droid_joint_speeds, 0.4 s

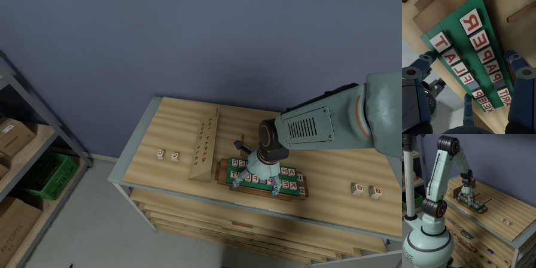R joints -16 11 126 -6 31 80, 351 101 911, 4 0 -100, 51 -86 2, 131, tips 0 -73 147, 67 39 146, -62 33 149. Torso joints 248. Base. Camera 48 225 1489, 61 12 -78, 20 -98 0

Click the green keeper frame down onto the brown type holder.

[0.00, -0.09, -0.03, 0.02, 0.11, -0.03, 0.15, 0.000, 0.033, -0.003, -0.026, -0.015, 0.000, 0.020, -0.006, -0.005, 0.000, 0.000, 0.000, 0.000]
